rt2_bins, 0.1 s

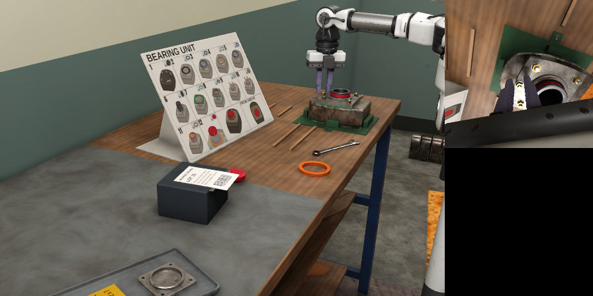R 831 -125 944, 1 0 -100, -43 -90 -1, 18. Base. Camera -357 868 1360, 82 -43 -38, -47 -88 0

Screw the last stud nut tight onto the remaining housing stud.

0 128 129 128 128 128 149 212 128 128 128
